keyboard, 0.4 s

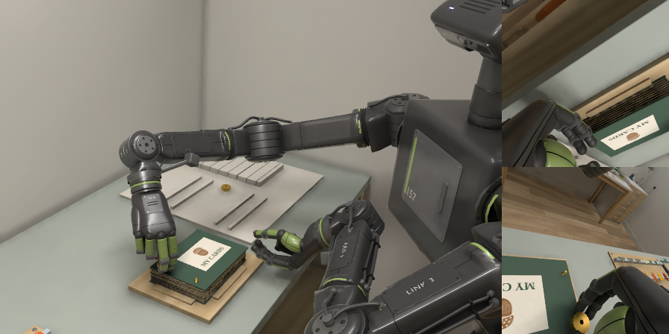R -131 611 848, 4 100 -3, 38 -5 -92, 19, tips 15 29 124, 24 63 125, 6 63 125, -10 40 65, -21 39 59. L 56 590 903, -91 0 42, -4 -99 -10, 14, tips 15 -32 124, 24 -61 125, 6 -61 125, -10 -40 66, -22 -40 59. Base. Camera 1528, 3 42 90, 100 -7 0

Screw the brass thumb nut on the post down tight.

R> f1 w1 i1 e18 x16 thumb 0 2 -1 index 0 -1 0 middle 0 -2 0 ring 0 0 -2 little 0 0 -2
